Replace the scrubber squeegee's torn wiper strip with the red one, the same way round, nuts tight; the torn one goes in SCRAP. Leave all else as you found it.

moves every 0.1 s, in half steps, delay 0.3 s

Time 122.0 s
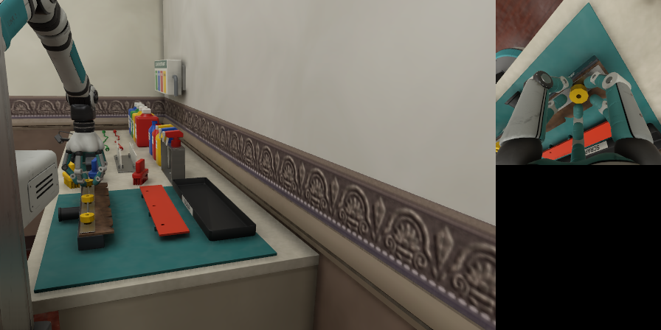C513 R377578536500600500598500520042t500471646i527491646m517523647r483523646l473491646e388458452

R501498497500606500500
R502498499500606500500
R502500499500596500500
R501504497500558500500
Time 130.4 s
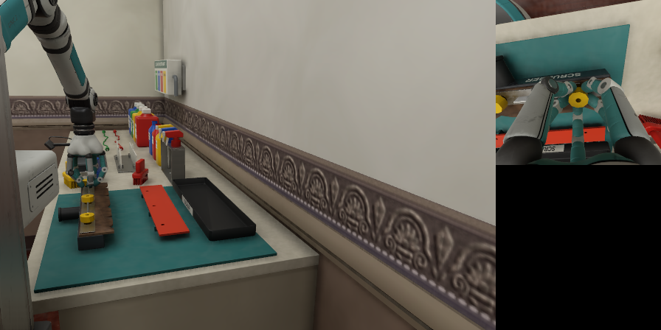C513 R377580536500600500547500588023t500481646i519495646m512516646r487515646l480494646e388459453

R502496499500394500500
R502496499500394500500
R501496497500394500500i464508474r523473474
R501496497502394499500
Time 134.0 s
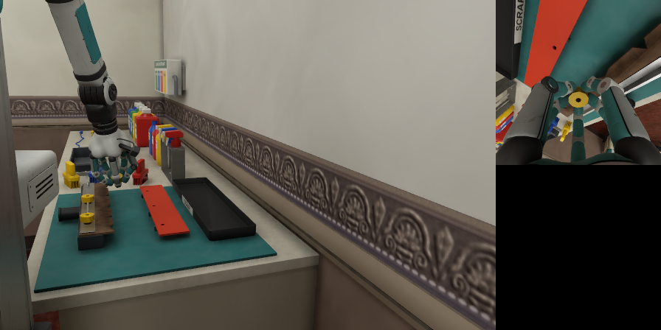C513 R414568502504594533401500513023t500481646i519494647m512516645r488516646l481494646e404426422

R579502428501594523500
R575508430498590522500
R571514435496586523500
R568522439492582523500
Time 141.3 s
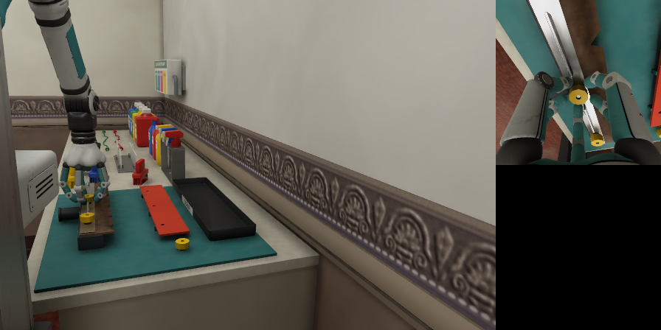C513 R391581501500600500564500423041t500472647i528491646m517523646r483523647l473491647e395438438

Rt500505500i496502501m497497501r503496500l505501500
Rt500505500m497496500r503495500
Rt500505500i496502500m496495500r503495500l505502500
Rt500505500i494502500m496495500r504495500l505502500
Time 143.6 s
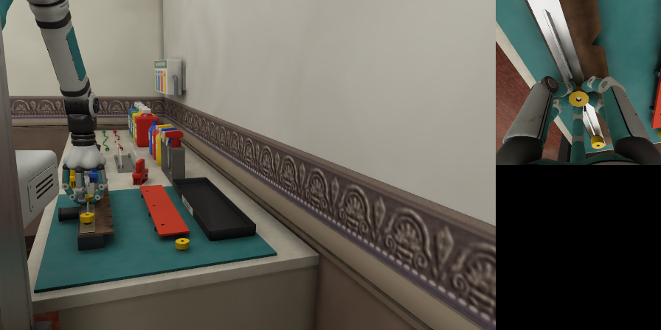C513 R391582501500600500564500423023t500480646i520494646m512516646r489515647l481495646e395438438

R500494500503394501500
R499494498503426501500i466505476r525475473
hold
R499494498500494500500
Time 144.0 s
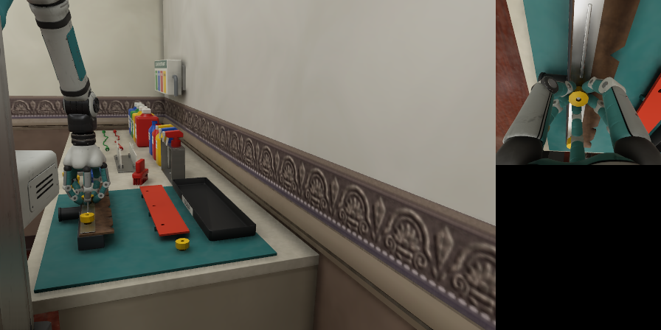C513 R391582501501600499596499473023t500480646i520496646m511517646r487514647l481494646e395438438

Rt500525484i466503477m481470475r526475473l533510475
R499494498500496500500
R499494498500464500500i466502476l533511474
R499494498500422500500
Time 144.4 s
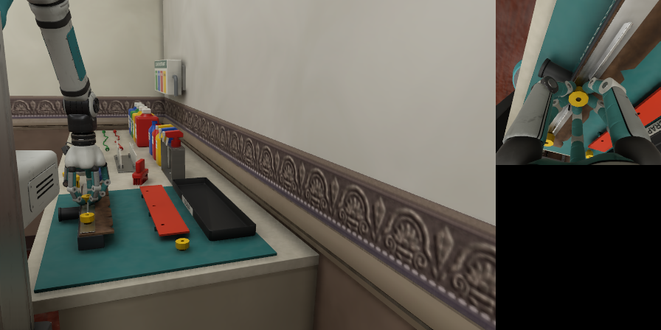C513 R391581501500600500600500495023t500480646i520497646m510517646r487514647l481493646e395438438

R499494498500396500500i466498477
R499496498499390498500
R499494498497390499500
R499494498498390501500i466499477r527475473l532516474
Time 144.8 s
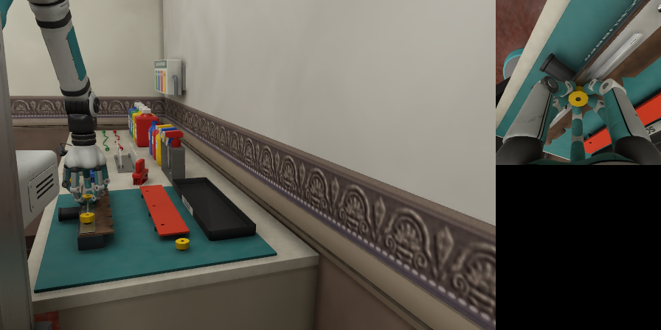C513 R391581501500600501595500531023t500480646i520499645m511517646r487514647l481494646e395438438

R499494498500390500500i466499477l528521476
R499494496503390501500
R499496496500390500500i465498476m483469474r526475472l528521475
R497496497500390500500m489467476r524473472
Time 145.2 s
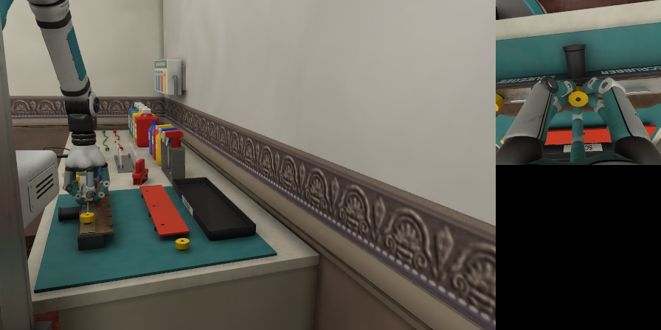C513 R391581501500600500544500590023t500480646i520496646m511516646r488515647l483490646e395438438

R497496497497390499500
R499494496497390499500i465502476m488467476r521472473l529518476
R498494494500390500500
R498494494500392500500i465505475r518471474l528516477
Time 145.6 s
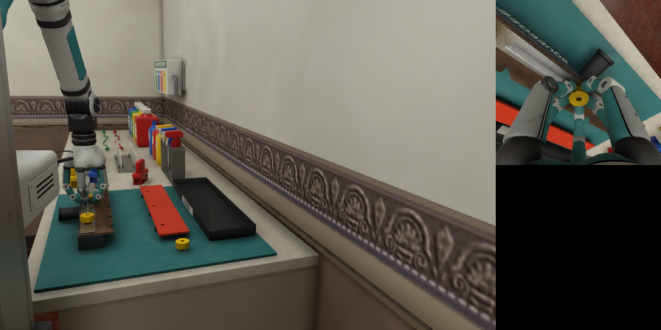C513 R391581501500600501467499594023t500480646i520493646m508518646r492516646l483493645e395438438

R497496493500392500500
R497496493499390498500
R499494492499392498500t500526483m486467475r517471474
R502494493500392500500
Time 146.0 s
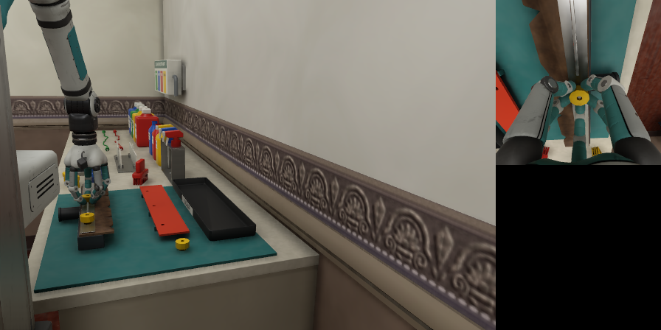C513 R391581502500600501409499542022t500480646i521492646m510517646r493516646l483494645e395438438

R502496493500392500500i465506475m487467475r516471474
R502494493500392500500
R502494495500392500500t500523486i469507480m488470479r514474479l524514481
R504496494500390500500t500510495i486502493m494487493r507488493l510507494
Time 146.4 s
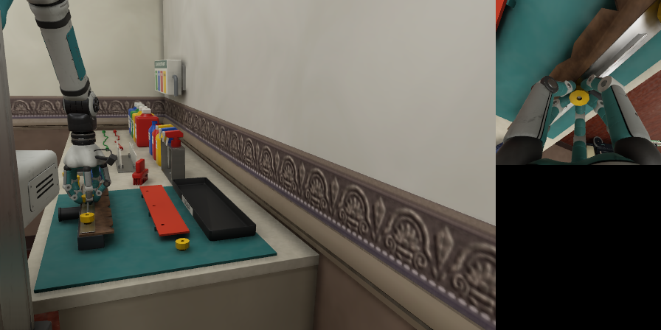C513 R391581502500600500403500474022t500480646i521492646m510517646r493516646l483494645e394438438

R505496496500392500500t500499500i499500500m500500501r501500500l500501500
R505496496500422500500i500499500m501500500r500501500l499501500
R506496498i500499500m501500500
R504492499500524500500t500500499i500499499r500500499l500501499
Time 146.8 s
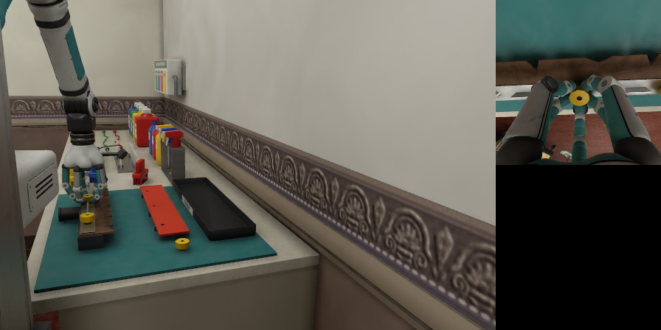C513 R390581501500600500460500408024t500479647i521492647m510518647r492516646l483493646e394438438

R504486499501574502500t500498499i501499499m503501499r500501499l499501499
R503484497501600502500t500494500i505498500m505504499r496505499l494499499
R503490497500606500500t500493500i506499500m506505499r493506499l492498500
R501496497500606500500t500496500i504500500m504504500r492505499l492498500
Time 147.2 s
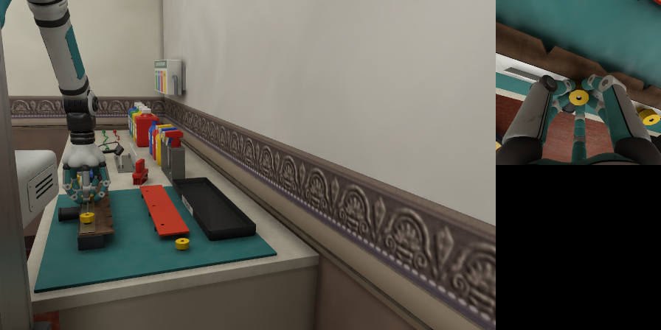C513 R391580501500600500469500405028t500477647i522492647m511519647r491519647l481493646e395437437

R499500498500606500500m502501500r495502500l496499501
R501500497500606500500t500501500r498500501
R502498499500606500500
R502498499500608500500l501500500
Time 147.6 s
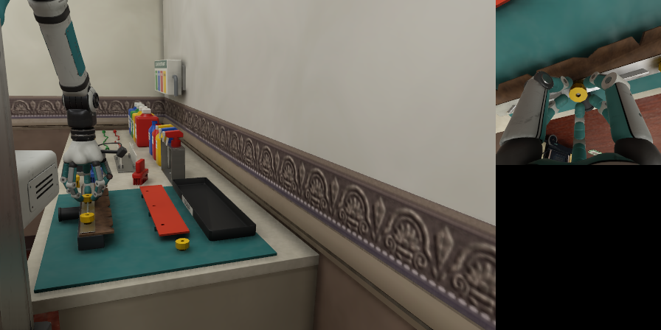C513 R391578501500600500411500454042t500471647i527491646m516524646r484524646l473491646e395437436

R501498497500608500500r500499500
R501498497500606500500
R501498497500606500500
R502498499501606502500
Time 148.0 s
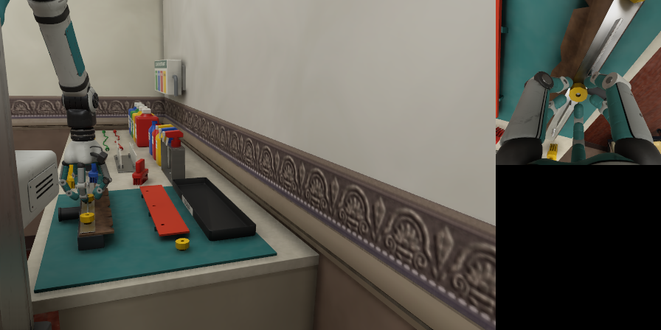C513 R391578501500600500405500530041t500472647i527491646m517523646r483524647l472491647e394437436

R502498499501606502500
R501498497500606500500
R501498497500606500500
R501500497500606500500
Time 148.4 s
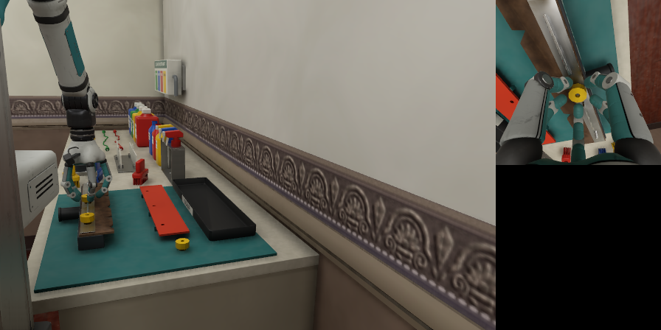C513 R391578501500600500454500589041t500472647i527491646m517523646r483524647l473491646e395437436

R502498499500606500500
R502498499500606500500
R502498499501606502500
R501498497501608502500
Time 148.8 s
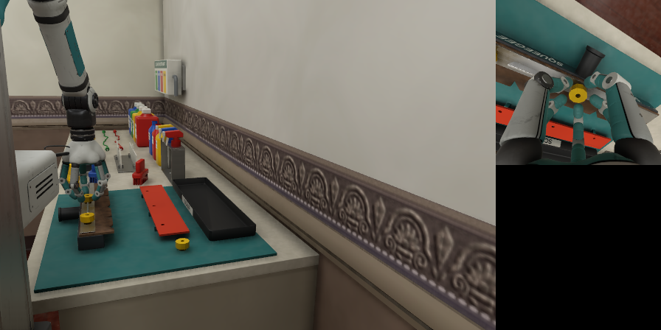C513 R391579501500600500529500596041t500472647i527491646m517523646r483523647l473491646e394437436

R501498497500608500500
R501498497500606500500
R502498499500606500500
R502498499500606500500
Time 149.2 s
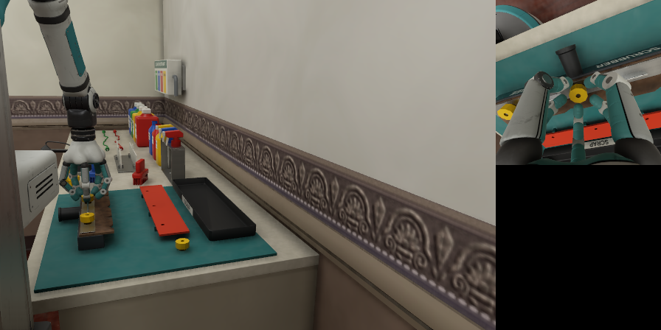C513 R391578501500600500583500555041t500472647i527491646m517523646r483523647l473491646e395437436

R501498497500606500500
R501500497500606500500
R501498497500606500500
R502498499500606500500
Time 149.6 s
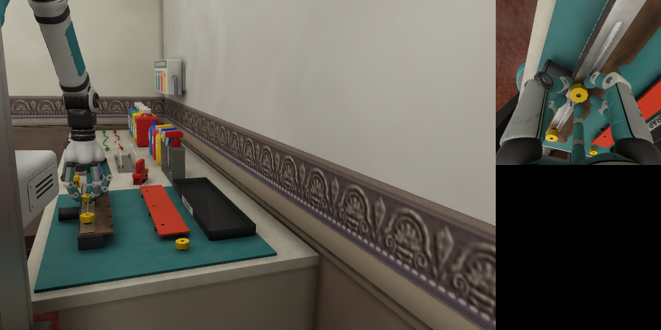C513 R391578501500600500596500471041t500472647i527491646m517523646r483523647l473491646e395437436

R502498499500604500500
R501504497500572500500
R501510497500530500500t500501500r501499500
R501510497t500504500i496501500m498497500r503496500l504502500
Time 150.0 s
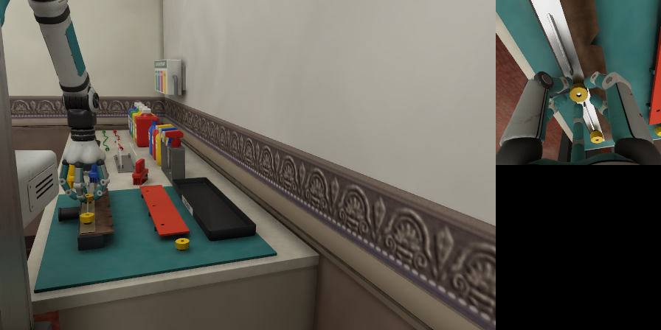C513 R391578501500600500548500412041t500472647i527491646m517523646r483523647l473491646e395437436

R502506499t500504500r503496500
R500502500t500504500i496501500m498497500r503495500l504502500
Rt500505500i496502500m498496500r503495500l505501500
Rt500504500i496502500m498496500r503495500l505501500
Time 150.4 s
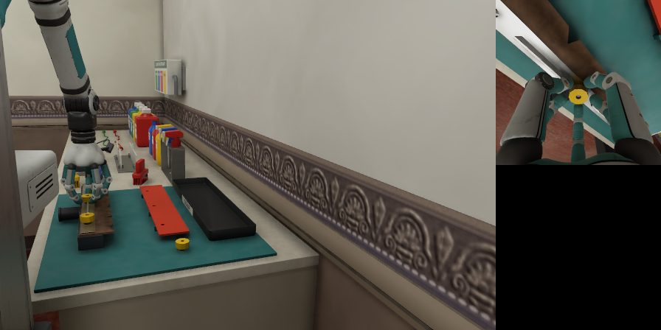C513 R391580501500600500527500404037t500474646i526491646m516522646r484522647l474492647e395438438

Rt500499500i496502500m497496500r504495500l505501500
Rt500499500i500499500m497496500r501499499l505502500
Rm500501500l503501500
R502500499t500510496i488504494m493491494r509488493l511504494
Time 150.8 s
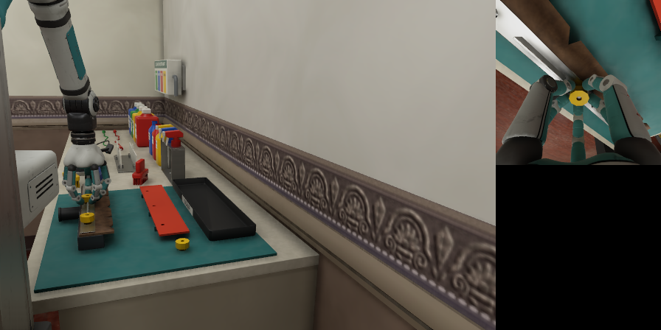C513 R391581501500600500527500404028t500478647i522493647m514518647r487517648l480493647e395438438

R502502499t500518491i476508486m486481486r516479485l522508485
Rt500520489i473509483m484479483r517477482l525508482
Rt500519489i473509483m484478483r518476481l525508482
Rr518477481
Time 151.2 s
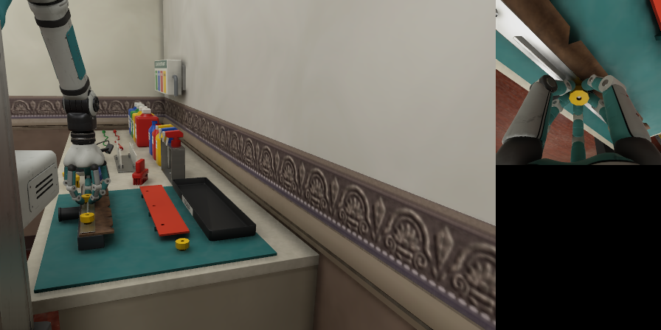C513 R391581501500600500527500404025t500479646i521493646m513517646r488516647l482494646e395438438

hold
R501500497502484499500i475510483l525507483
R501500497502442499500
R501498497500408500500t500522487i471511480m481475480r521474477l529508479
R502498499500394500500t500523486i469512478m480474478r522473475l530509477
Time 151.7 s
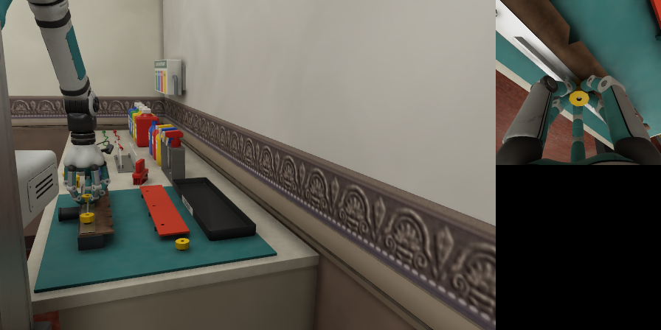C513 R391581501500600500528500404024t500480646i520492646m512517646r488515646l482495646e395438438

R502498499500392500500t500524484i467512476m479472476r523471473l532509475
R502498499500392500500m480472476
R502498499500392500500r523472473
R502498499500390500500t500524485i468512476
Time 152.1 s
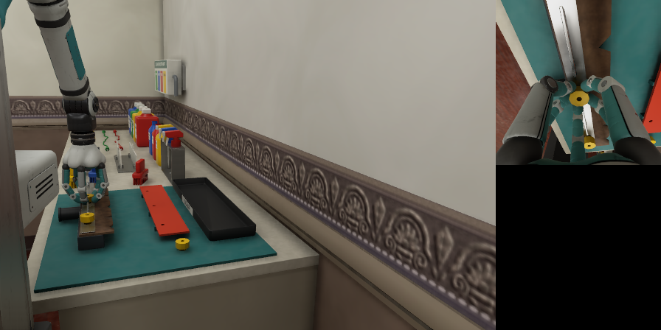C513 R391581501500600500581500441024t500480646i520493646m512517646r488515646l483495646e394438438

R502498499500390500500
R500500500500392500500
R500498500500392500500
R500498500500392500500
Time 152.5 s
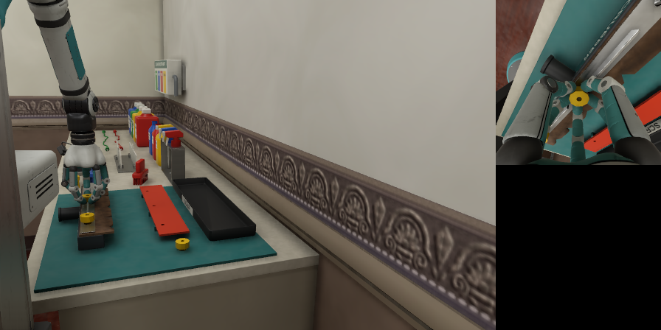C513 R391581501501600500596499526024t500480645i520493646m512517646r487515646l483495646e394438438

R500498500500392500500r524472472
R500498500498390501500
R499498498498390501500
R497498499501392502500
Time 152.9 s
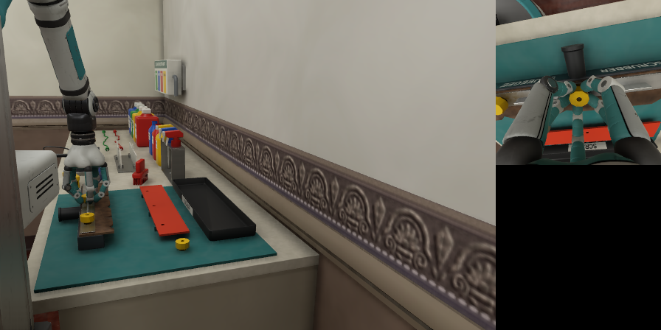C513 R391581501501600500558499582024t500480645i519493646m512517646r487515646l482495646e394438438

R497498499501392502500
R497498499500392500500
R497498497500392500500
R497498497500392500500
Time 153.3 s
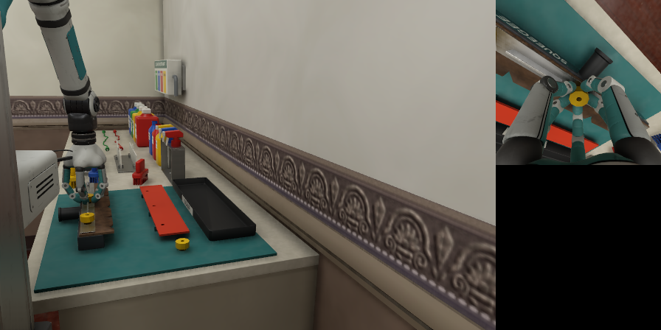C513 R391581501500600500482500598024t500480646i519493646m512517646r487515646l482495646e395438438

R499498496500392500500
R499498496500390500500i468513476r525472472l532509476
R499498496500390500500
R499498496499392498500
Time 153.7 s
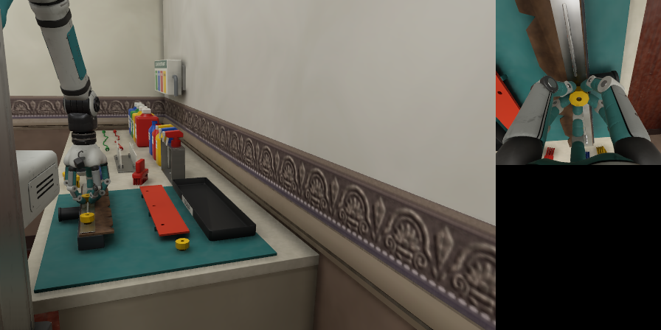C513 R391581501500600501412500547024t500480646i520493646m512517646r488515646l483495646e395438438

R498498494499392498500
R498498494500392500500
R500498496498392501500
R500498496500392500500t500519489i475511483m484479483r520478480l525507483
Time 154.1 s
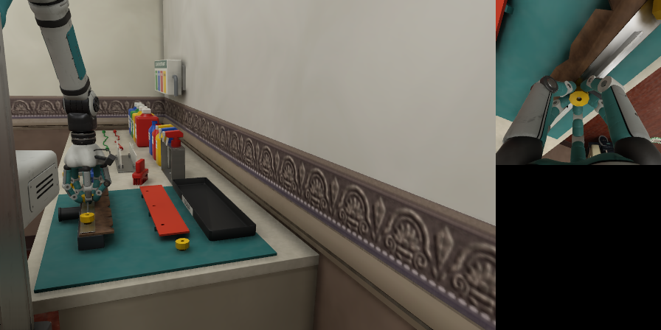C513 R391581501500600501405501470024t500480646i520493646m512516646r488515646l483495646e394438438

R500498496500392500500t500506497i491504496m494492496r508492495l509502496
R500498496500396500500t500499500i500500501m500499500r500499500l500500501
R500498496500430500500i501500500m501500500r500501500l499500500
R501498497500478500500t500500499i500500499m500500499
